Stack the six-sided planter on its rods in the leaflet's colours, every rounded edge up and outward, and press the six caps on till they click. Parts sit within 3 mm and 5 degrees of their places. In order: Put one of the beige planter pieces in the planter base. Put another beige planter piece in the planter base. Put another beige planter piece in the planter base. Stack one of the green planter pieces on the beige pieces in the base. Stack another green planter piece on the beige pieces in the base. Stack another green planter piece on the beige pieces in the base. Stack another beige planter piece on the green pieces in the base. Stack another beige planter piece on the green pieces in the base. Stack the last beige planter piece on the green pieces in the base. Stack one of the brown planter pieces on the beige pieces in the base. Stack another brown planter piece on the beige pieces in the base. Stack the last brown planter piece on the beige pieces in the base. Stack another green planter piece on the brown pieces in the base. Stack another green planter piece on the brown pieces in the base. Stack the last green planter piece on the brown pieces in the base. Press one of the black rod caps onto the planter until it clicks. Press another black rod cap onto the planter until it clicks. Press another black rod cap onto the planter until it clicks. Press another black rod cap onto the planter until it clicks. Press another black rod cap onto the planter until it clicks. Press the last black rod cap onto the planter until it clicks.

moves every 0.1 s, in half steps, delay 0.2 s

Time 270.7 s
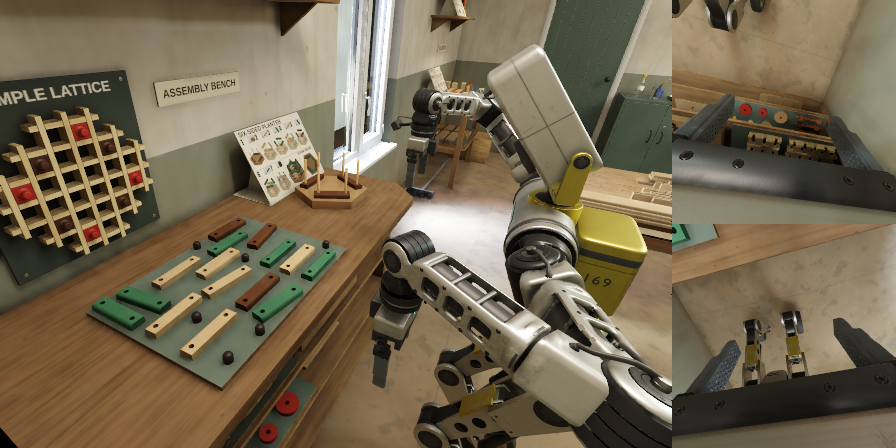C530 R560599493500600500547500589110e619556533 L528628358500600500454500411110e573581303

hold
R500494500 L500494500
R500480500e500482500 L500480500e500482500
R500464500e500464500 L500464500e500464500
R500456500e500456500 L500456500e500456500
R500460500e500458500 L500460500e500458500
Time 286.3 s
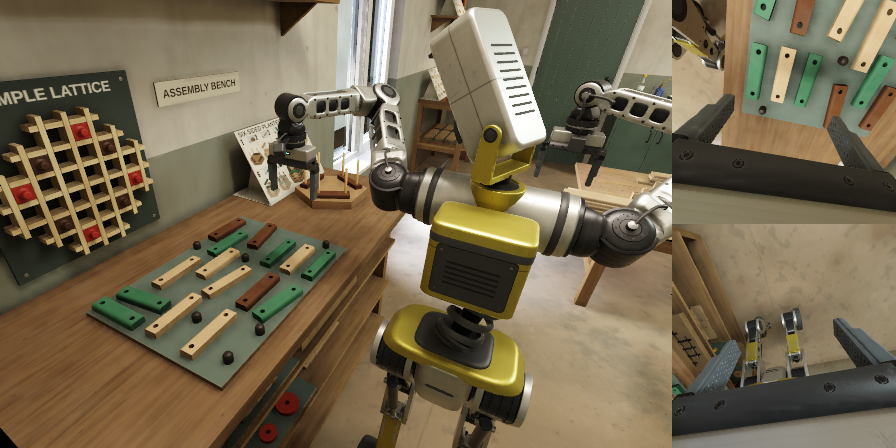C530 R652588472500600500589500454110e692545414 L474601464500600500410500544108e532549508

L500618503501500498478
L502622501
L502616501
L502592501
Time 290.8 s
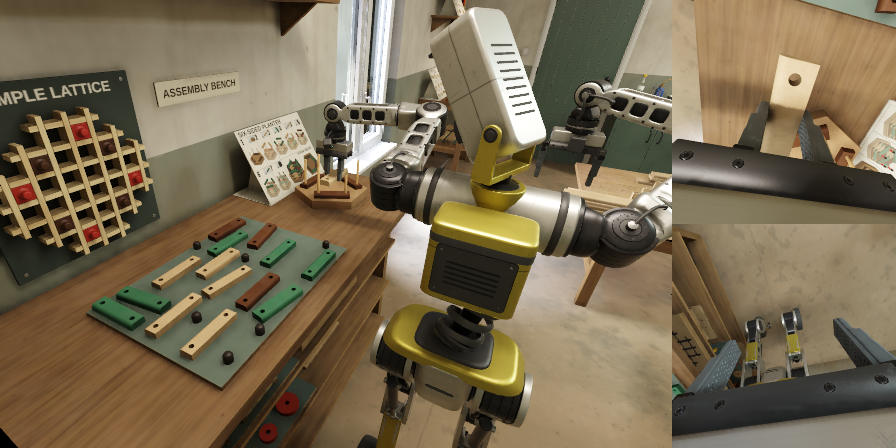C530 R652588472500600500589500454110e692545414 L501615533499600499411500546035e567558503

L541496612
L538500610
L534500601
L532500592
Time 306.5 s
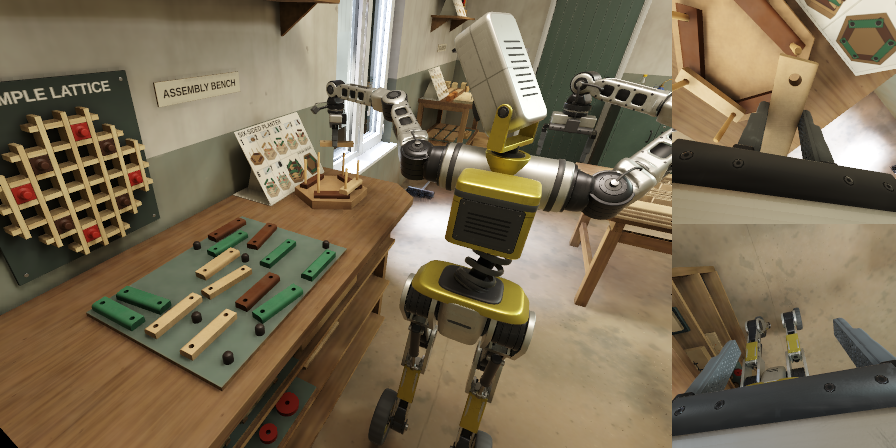C530 R677588520500600500589500454110e717545462 L500612612500600500495500600035e550561561

hold
L484514498
L470526496
L471528498
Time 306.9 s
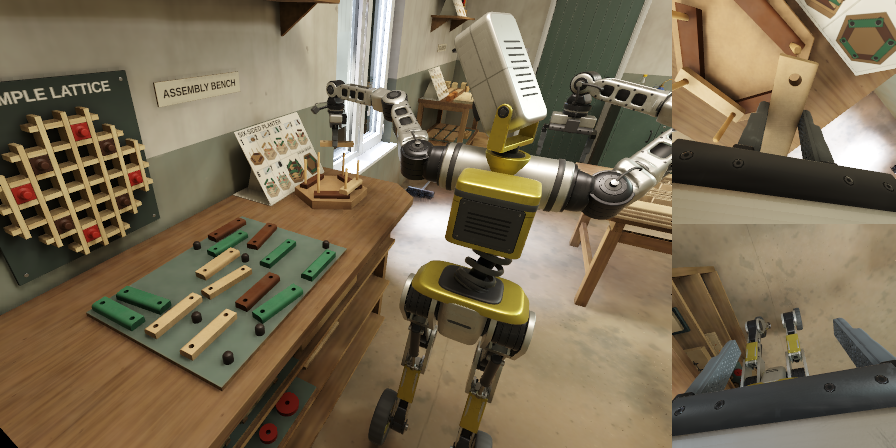C530 R677588521500600500589500454110e717545462 L500612612500600500495500600035e550561561

L484522500
L496518499
L500516500
L500514500
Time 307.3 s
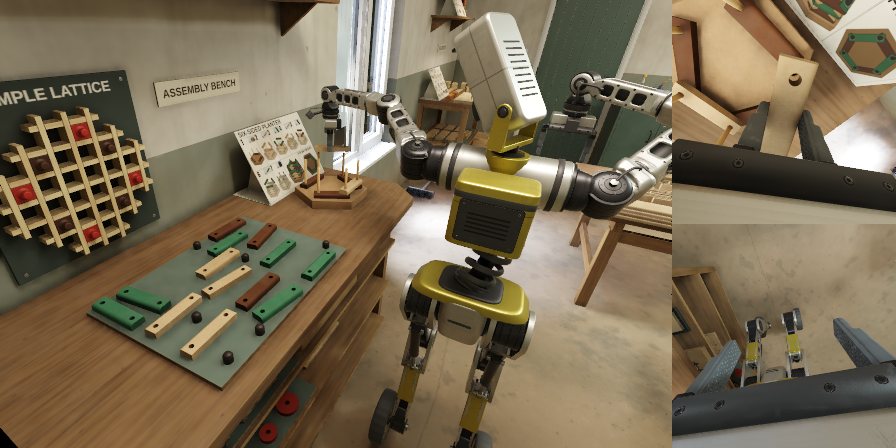C530 R677588521500600500589500454110e717545462 L495617612500600500495500600035e546564561

L500512500
L500508500
hold
hold
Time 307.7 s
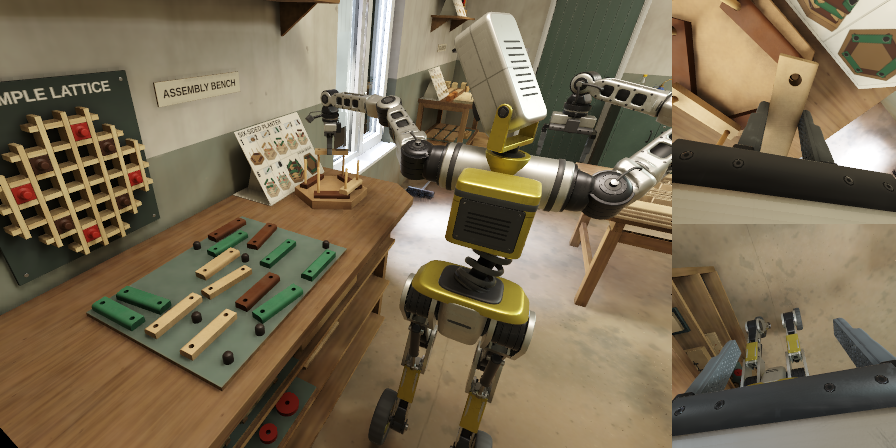C530 R677588521500600500589500454110e717545462 L495621612500600500495500600035e546565562

hold
hold
hold
L498498499
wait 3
L501518498
L501538498
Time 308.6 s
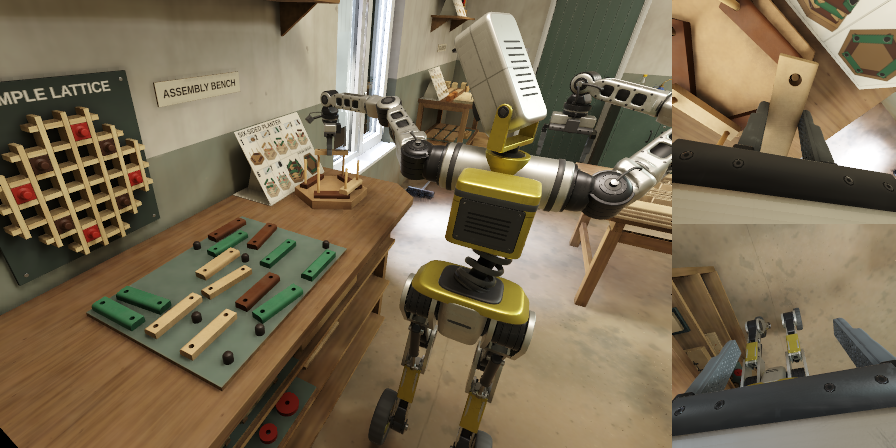C530 R677588521500600500589500454110e717545462 L495621612500600500495500600035e546566562

L500550497
L498552499
L500554497
L501554498
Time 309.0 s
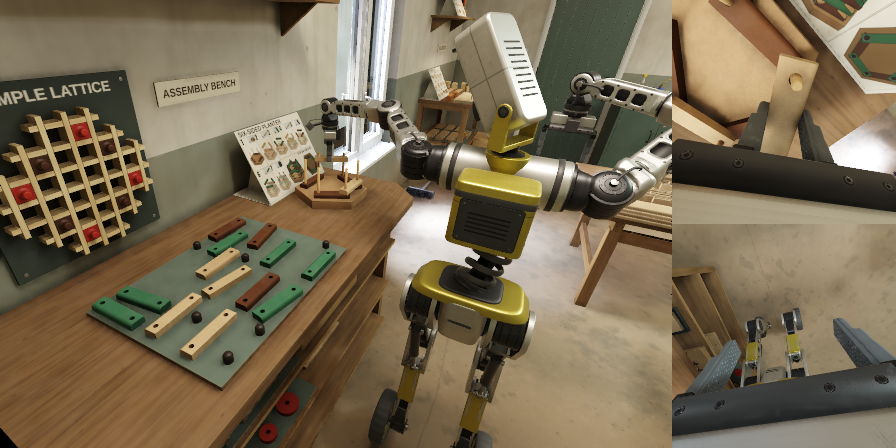C530 R677588521500600500589500454110e717545462 L495629612500600500495500600035e547569562

L501550498
L498544499
L498532499
L501522498498500499513
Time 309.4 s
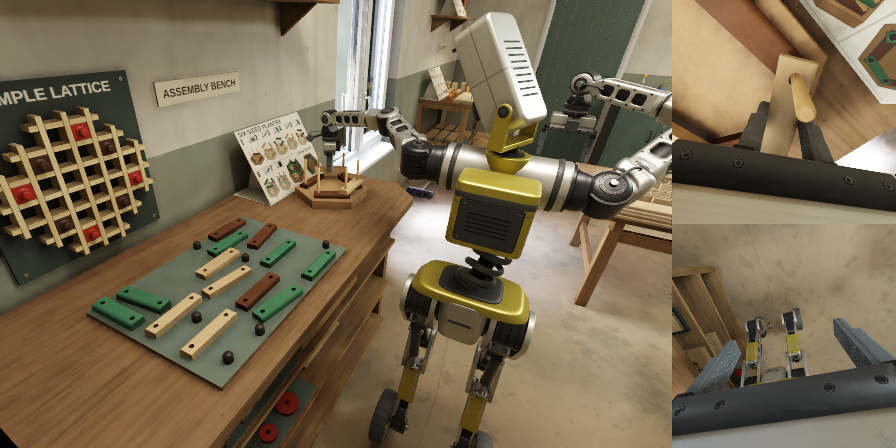C530 R677588521500600500589500454110e717545462 L495641612500600500495500600035e547575563

L501510498
hold
hold
hold
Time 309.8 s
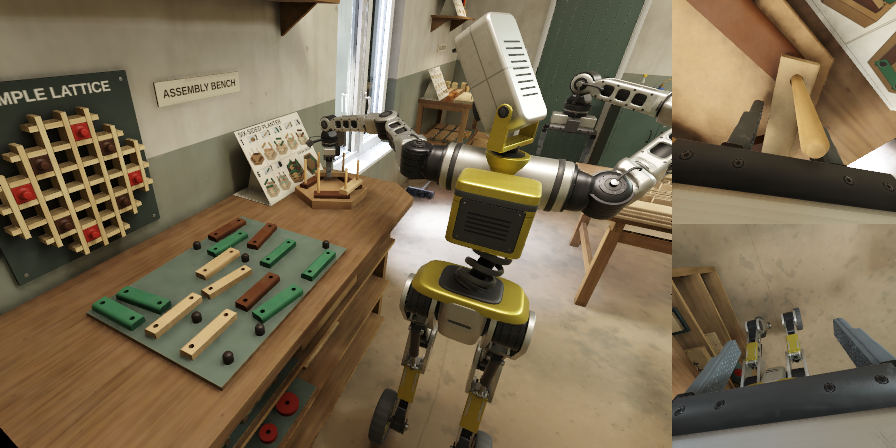C530 R677588521500600500589500454110e717545462 L495645612501600499495501600048e547578563

hold
L500470500
L500436500
L501406498
L498390496
L487394477500498500500
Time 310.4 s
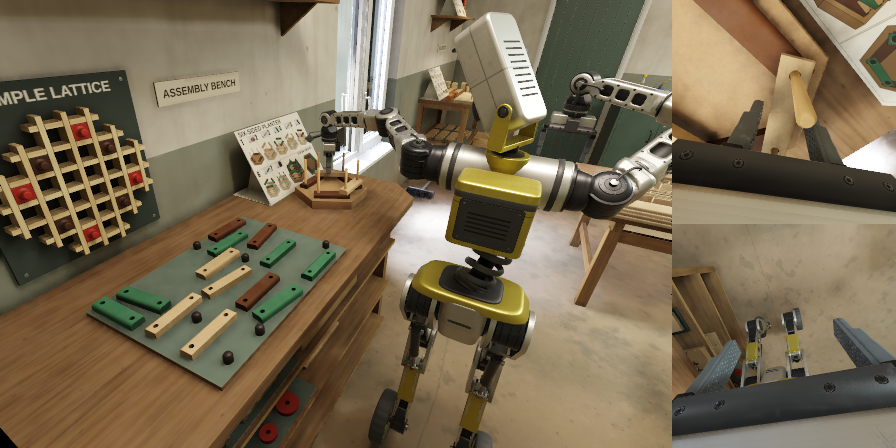C530 R677588521500600500589500454110e717545462 L495638612501600499495501600048e547574563

L477414451500494500500
L463452422500490500500
L450484399500486500500
L445498390500484500500
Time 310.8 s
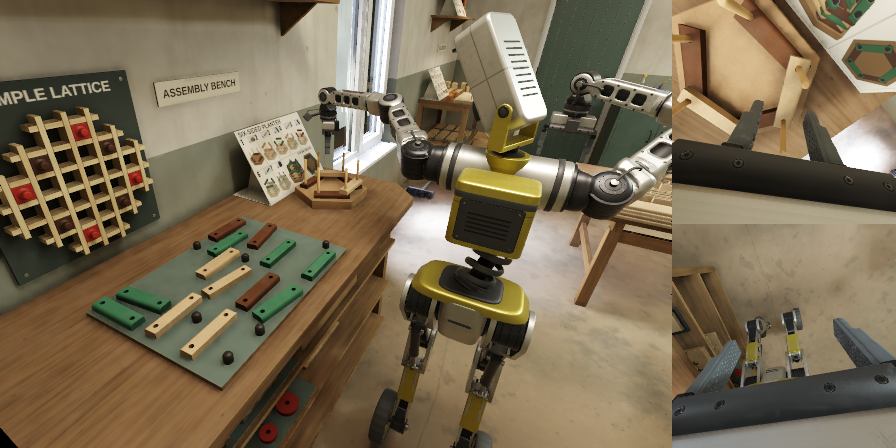C530 R677588521500600500589500454110e717545462 L492616606500600500493500600048e548562561

L446500388497482500500
L444502387497480500500
L443506388499478502500e469482488
L445510390500476500500
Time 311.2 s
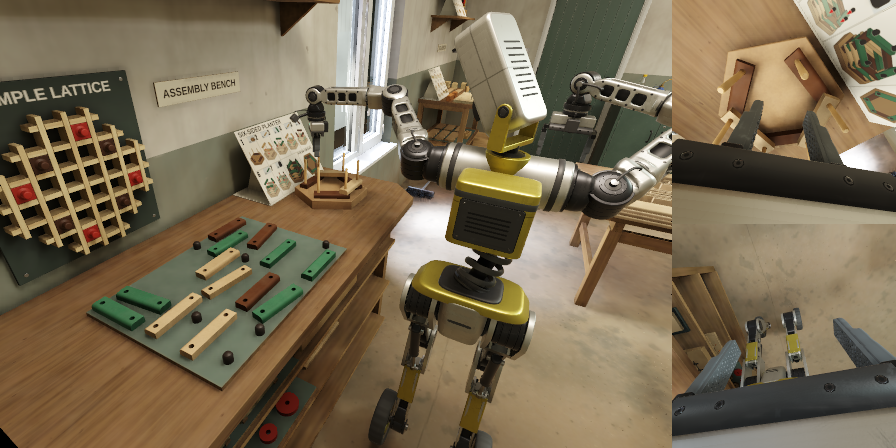C530 R677588521500600500589500454110e717545462 L481614583501600500481500598048e549556559

L448512389500476500500
L446518388499476502500
L446522391499476502500
L445526392500474500500
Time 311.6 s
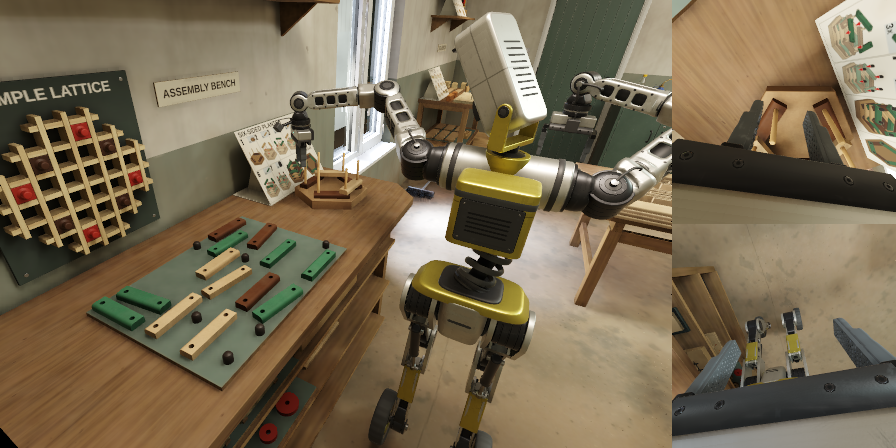C530 R677588521500600500589500454110e717545462 L469615558501600500464500593048e540553556

L447528394500474500500
L448530392497474500500
L448530392499474502500
L448530392500474500500
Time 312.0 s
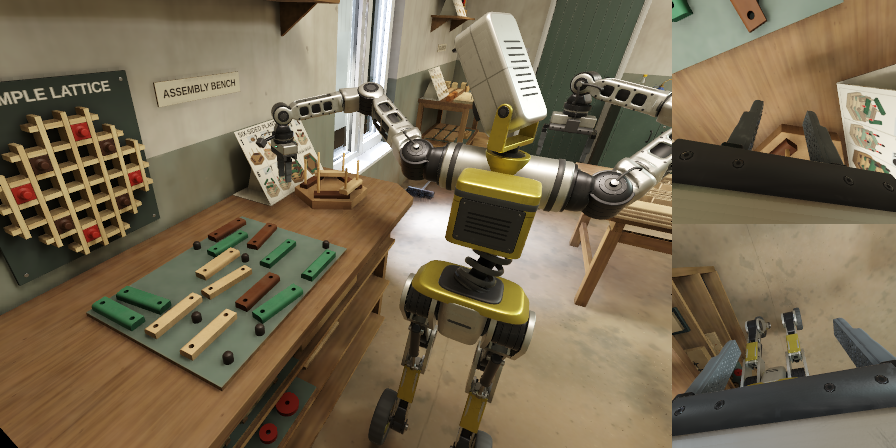C530 R677588521500600500589500454110e717545462 L457621534501600500447500585048e526555551

L448530392500476500500
L446530391499476502500
L445528392499476502500
L447530394502476501500
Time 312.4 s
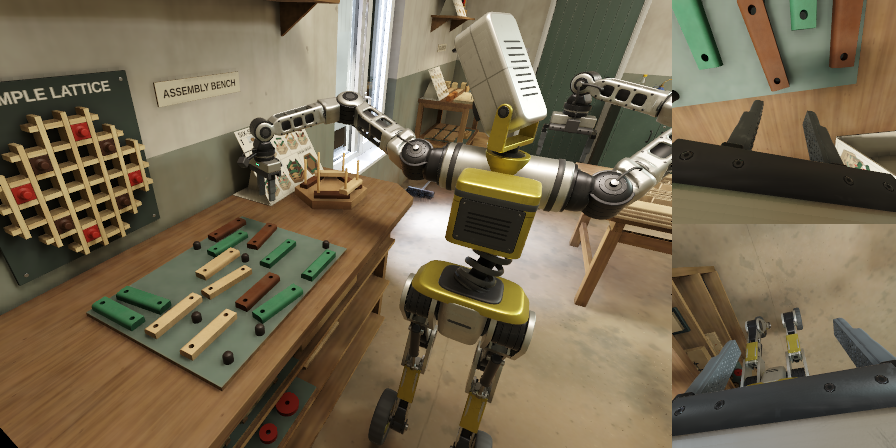C530 R677588521500600500589500454110e717545462 L446628510501600500431501573048e509561542

L448530392500478503500
L448530392499480502500
L447530394499480502500
L448530395502482501500
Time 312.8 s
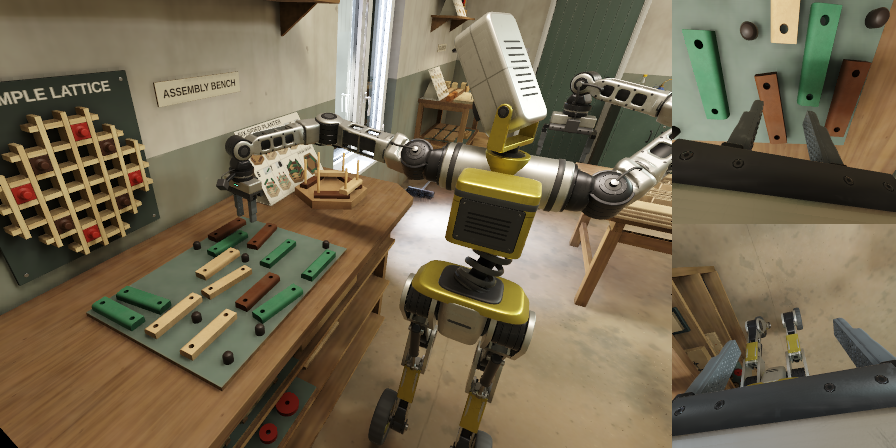C530 R677588521500600500589500454110e717545462 L434634486500600500419500559048e493576526

L450526402502486501500
L461518420500488503500
L473512448500492503500
L486504476
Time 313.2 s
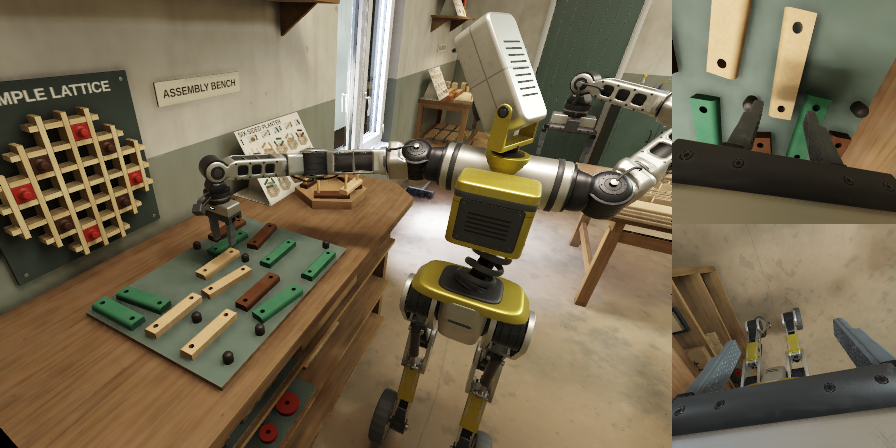C530 R677588521500600500589500454110e717545462 L423641463501600500412501548048e485593499

L493500492
hold
hold
L499520502500500503500
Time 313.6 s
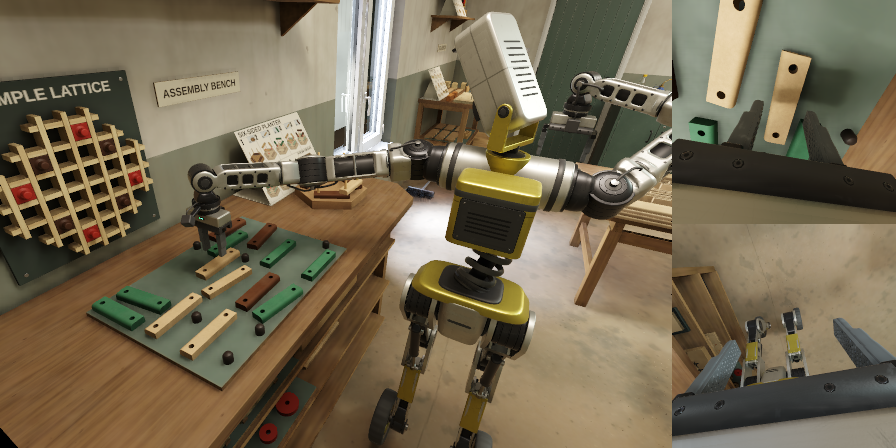C530 R677588521500600500589500454110e717545462 L420642455500600500411500545048e484592487

L499540502
L499546502502500501500
L500542500
L500534500
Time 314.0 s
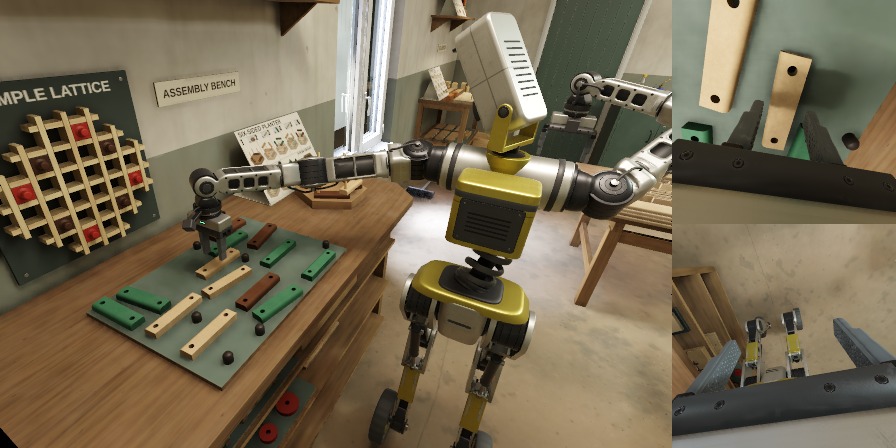C530 R677588521500600500589500454110e717545462 L419647456499600500411499545048e485594487

L500524500
L500512500
hold
hold
